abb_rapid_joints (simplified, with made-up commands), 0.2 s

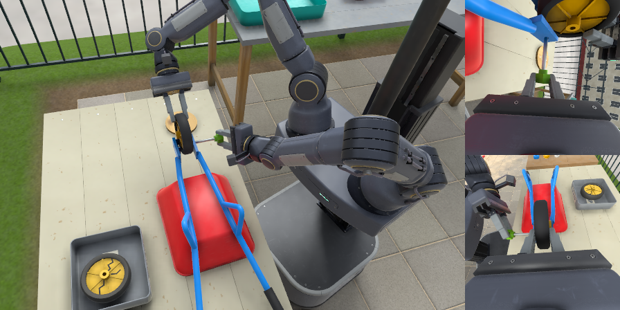R joints 51 25 20 90 28 75 61, 451 -319 912, 21 79 -57, 97 -26 0, 27. L joints -25 55 20 113 147 23 61, 354 -243 836, 16 -87 -46, -15 -48 86, 26. Torso joints 403. Base. Camera 787 340 1652, -40 -48 -78, -81 58 6
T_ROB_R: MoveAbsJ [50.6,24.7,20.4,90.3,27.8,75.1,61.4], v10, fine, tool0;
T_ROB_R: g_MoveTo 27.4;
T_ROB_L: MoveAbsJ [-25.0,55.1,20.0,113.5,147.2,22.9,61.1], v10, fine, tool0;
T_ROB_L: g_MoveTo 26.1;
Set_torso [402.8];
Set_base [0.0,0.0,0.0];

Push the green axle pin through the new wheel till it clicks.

T_ROB_R: MoveAbsJ [50.7,25.2,20.3,90.5,27.8,74.6,60.9], v30, fine, tool0;
T_ROB_R: g_MoveTo 0.3;
T_ROB_L: g_MoveTo 0.0;
Set_base [0.0,-0.1,0.0];
